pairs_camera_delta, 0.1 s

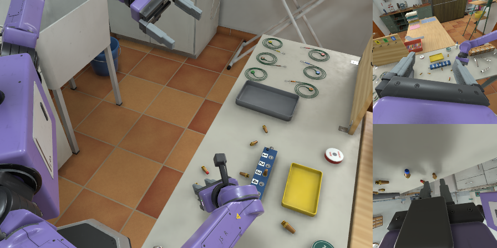R 44 169 874, -34 1 94, -89 32 -32, 26. L -7 -226 765, 79 60 -12, -60 74 -29, 94. Camera 786, 1 -69 -72

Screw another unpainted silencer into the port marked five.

R: position x=+0 y=+1 z=+2 rotation rx=+2.6 ry=-1.1 rz=+0.9 | L: position x=+0 y=+0 z=+0 rotation rx=+0.0 ry=-0.1 rz=-0.1
